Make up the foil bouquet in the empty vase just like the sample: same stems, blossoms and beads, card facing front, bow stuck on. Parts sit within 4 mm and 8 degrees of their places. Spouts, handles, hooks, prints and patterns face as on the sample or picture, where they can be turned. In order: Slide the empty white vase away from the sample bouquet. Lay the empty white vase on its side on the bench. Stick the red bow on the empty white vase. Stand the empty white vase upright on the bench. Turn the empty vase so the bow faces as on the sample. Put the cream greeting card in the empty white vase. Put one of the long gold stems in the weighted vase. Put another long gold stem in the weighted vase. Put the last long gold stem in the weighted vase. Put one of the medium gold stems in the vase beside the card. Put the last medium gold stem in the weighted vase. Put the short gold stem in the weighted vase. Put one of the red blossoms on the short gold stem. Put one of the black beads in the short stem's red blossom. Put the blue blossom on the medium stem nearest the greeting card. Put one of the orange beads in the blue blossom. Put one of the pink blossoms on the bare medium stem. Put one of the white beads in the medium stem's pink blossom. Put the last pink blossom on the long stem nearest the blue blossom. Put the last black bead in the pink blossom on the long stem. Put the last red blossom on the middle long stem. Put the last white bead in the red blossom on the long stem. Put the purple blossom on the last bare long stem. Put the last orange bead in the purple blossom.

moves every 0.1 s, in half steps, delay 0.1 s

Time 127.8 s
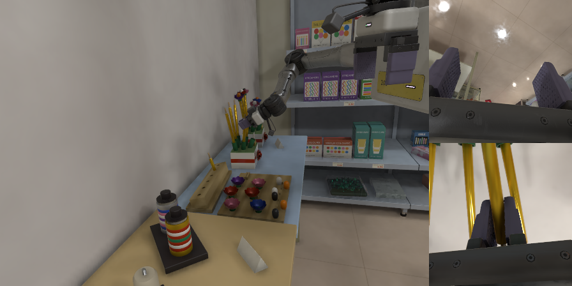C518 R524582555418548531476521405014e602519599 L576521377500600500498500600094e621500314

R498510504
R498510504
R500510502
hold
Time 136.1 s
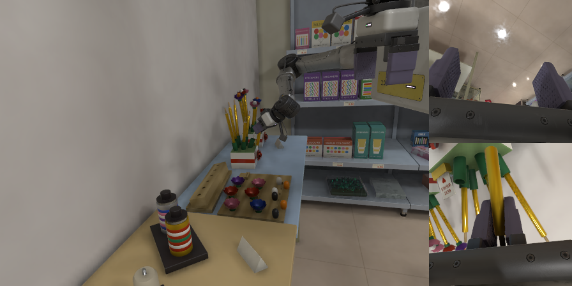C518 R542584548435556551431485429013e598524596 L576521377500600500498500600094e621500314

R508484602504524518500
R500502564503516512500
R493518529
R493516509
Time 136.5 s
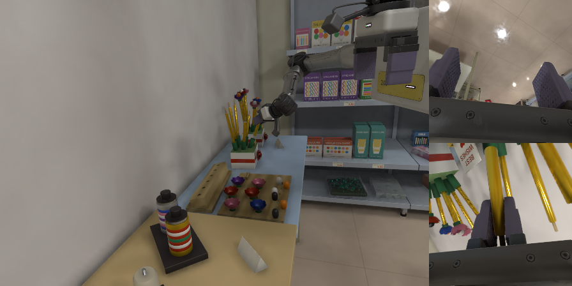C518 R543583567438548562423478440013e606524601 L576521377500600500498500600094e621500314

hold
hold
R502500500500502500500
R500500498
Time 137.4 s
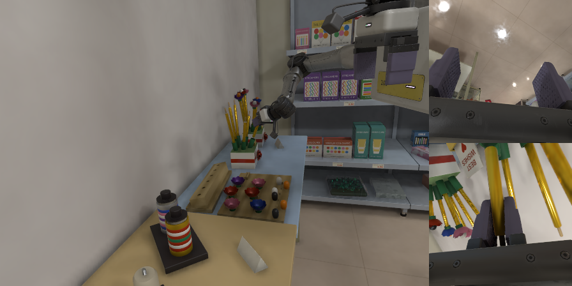C518 R543584567439548563422478441013e606524601 L576521377500600500498500600094e621500314

R496510500500498500500
R496512500
R498512502
R496510500
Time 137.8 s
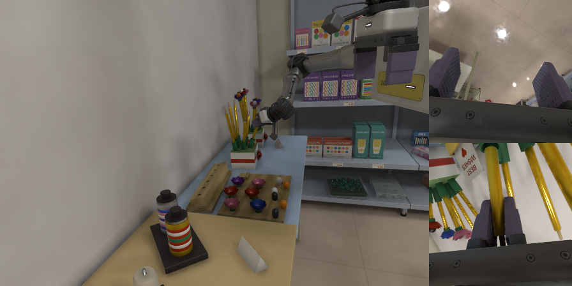C518 R542586567438548562423478440013e606525601 L576521377500600500498500600094e621500314

R496510500e491500495
R496510500e491500495
R496510502e496500498
R496512502
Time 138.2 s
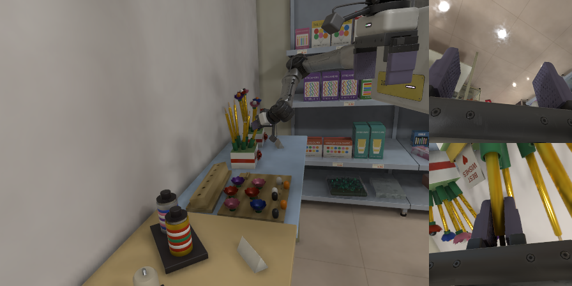C518 R541588567438548562423478440013e604525600 L576521377500600500498500600094e621501314

R496510500
R496510500
R496510500
R496510500
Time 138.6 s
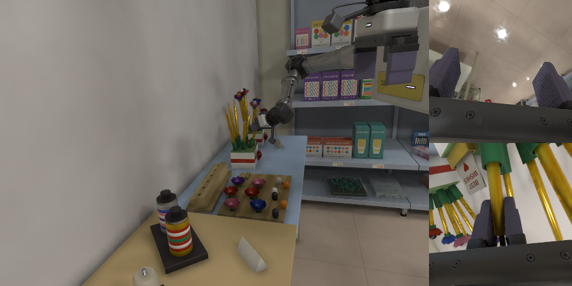C518 R540591568438548562423478440013e603526599 L576521377500600500498500600094e621501314

R496510500
R496510500
R498510502
R498512502
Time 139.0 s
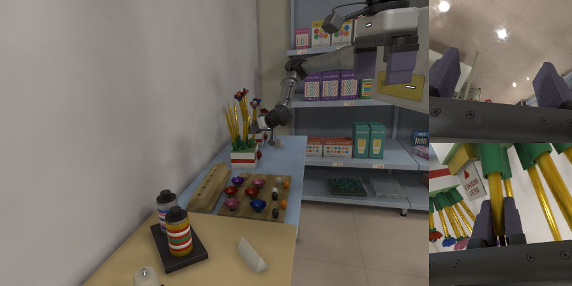C518 R539593568438548562423478440013e602527599 L576521377500600500498500600094e621501314

R496512500
R496510500
R496508500
R498506500
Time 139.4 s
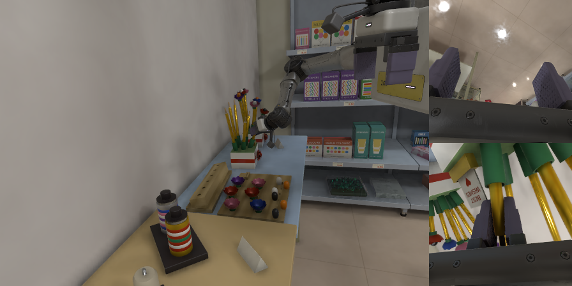C518 R539595568438548562423478440013e601528598 L576521377500600500498500600094e621501314

hold
hold
R500500500500500500508
hold
hold
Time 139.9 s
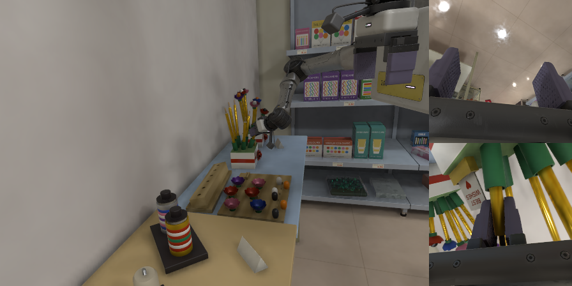C518 R538596568438548562423478440013e601528598 L576521377500600500498500600094e621501314

hold
R507496493
R520484480
R532472468498504500500
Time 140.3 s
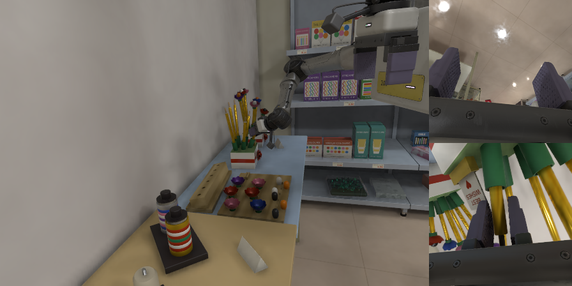C518 R539596568438548562423478440021e601528598 L576521377500600500498500600094e621501314

R538462461494510501500
R530460464486518502500
R513466474476532505500
R495484472468542506500e469500479
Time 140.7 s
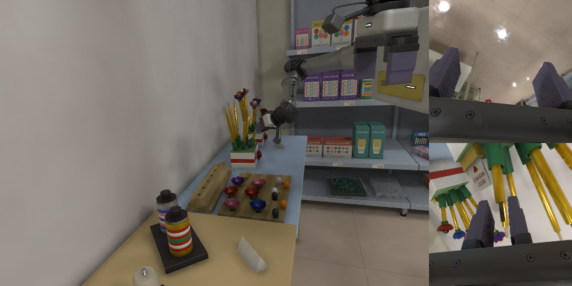C518 R546588560443551564419474448021e601527598 L576521377500600500498500600094e621501314

R476510452466546506500e445514460
R464528432468546506500e431530444
R461536422468546506500
R460538420468546506500
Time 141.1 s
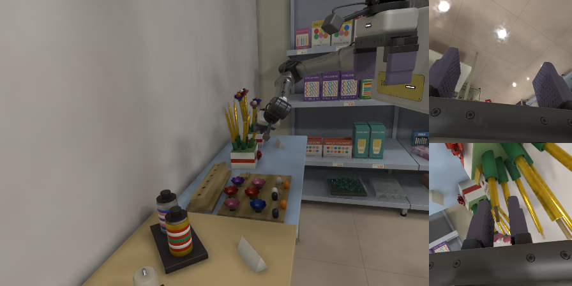C518 R542589550462565566409462485021e590531590 L576521377500600500498500600094e621501314

R460540420466544506500
R458540420467544508540
R458540420469544508540
R458540418468544506540
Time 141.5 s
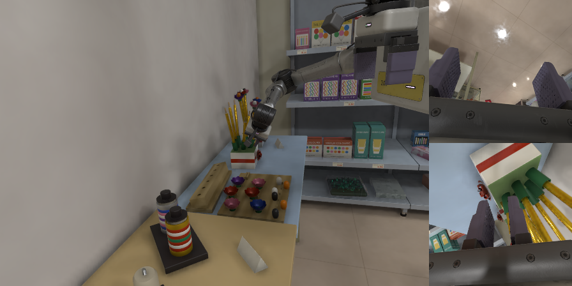C518 R533599530483581556414460532021e578543571 L576521377500600500498500600094e621501314

R458538416466544506540e472534437
R458538416467544508539
R456536419469544508500
R458538418469544508500
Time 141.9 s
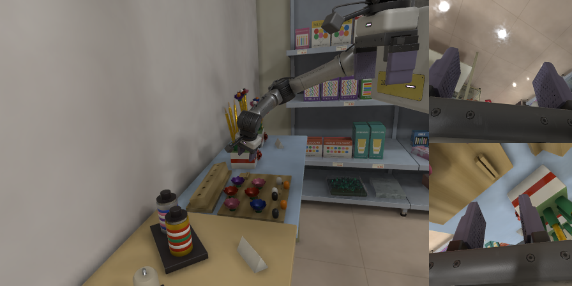C518 R525606514495591541430468564049e573549560 L576521377500600500498500600094e621500314

R456538417467544508500
R456538419467544508500
R454536419469542508500
R459530428473538507500
